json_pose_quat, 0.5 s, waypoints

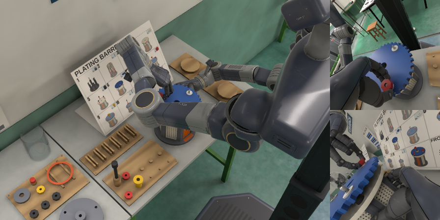R 457 -34 85, -39 91 -14, 92 39 0, 86, tips 15 -7 124, 21 94 126, 4 94 126, -13 94 121, -28 91 108. L 498 44 180, 0 0 -100, 90 43 0, 22, tips 16 -28 124, 23 -64 125, 6 -65 125, -10 -42 56, -22 -42 51. Base. Camera -102 819 1331, 37 -50 -78, -79 -61 2
{"right": {"position": [0.457, -0.034, 0.085], "rotation": [0.546, -0.417, -0.630, -0.362], "gripper": 0.086, "thumb": [0.015, -0.007, 0.124], "index": [0.021, 0.094, 0.126], "middle": [0.004, 0.094, 0.126], "ring": [-0.013, 0.094, 0.121], "little": [-0.028, 0.091, 0.108]}, "left": {"position": [0.498, 0.044, 0.180], "rotation": [0.002, 0.535, 0.845, -0.001], "gripper": 0.022, "thumb": [0.016, -0.028, 0.124], "index": [0.023, -0.064, 0.125], "middle": [0.006, -0.065, 0.125], "ring": [-0.010, -0.042, 0.056], "little": [-0.022, -0.042, 0.051]}, "base": [0.000, 0.000, 0.000]}

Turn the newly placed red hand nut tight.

{"right": {"position": [0.456, -0.034, 0.085], "rotation": [0.547, -0.416, -0.630, -0.360], "gripper": 0.072, "thumb": [0.016, 0.022, 0.126], "index": [0.020, 0.076, 0.126], "middle": [0.004, 0.087, 0.125], "ring": [-0.013, 0.090, 0.122], "little": [-0.028, 0.092, 0.109]}, "left": {"position": [0.498, 0.043, 0.180], "rotation": [-0.002, 0.703, 0.712, -0.001], "gripper": 0.026, "thumb": [0.016, -0.025, 0.124], "index": [0.024, -0.067, 0.125], "middle": [0.006, -0.069, 0.126], "little": [-0.021, -0.042, 0.051]}}
